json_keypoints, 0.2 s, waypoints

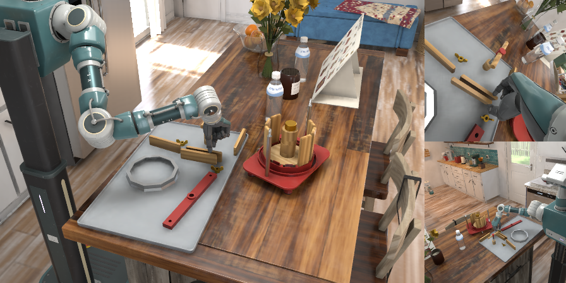R 94 -569 77, -16 -2 -99, 99 5 -16, 11, tips 15 28 124, 15 66 125, 6 43 74, -10 40 66, -21 39 59. Base. Camera -1012 -1026 904, 77 32 -56, 37 -93 -2
{"arm": {"points": [112.4, -565.9, 195.4, 78.3, -569.6, 79.4, 109.1, -567.9, 74.5], "thumb": [15.1, 28.3, 124.5], "index": [15.4, 66.1, 125.4], "middle": [6.2, 43.0, 73.9], "ring": [-10.3, 40.4, 65.7], "little": [-21.3, 38.8, 59.3]}, "base": [0.0, 0.0, 0.000]}

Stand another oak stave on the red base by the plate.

{"arm": {"points": [112.4, -566.4, 192.3, 78.3, -569.6, 76.2, 109.1, -567.8, 71.3], "thumb": [15.0, 28.4, 124.5], "index": [15.4, 66.3, 125.5], "middle": [6.2, 43.1, 73.3], "ring": [-10.3, 40.4, 65.2], "little": [-21.6, 38.8, 59.4]}}
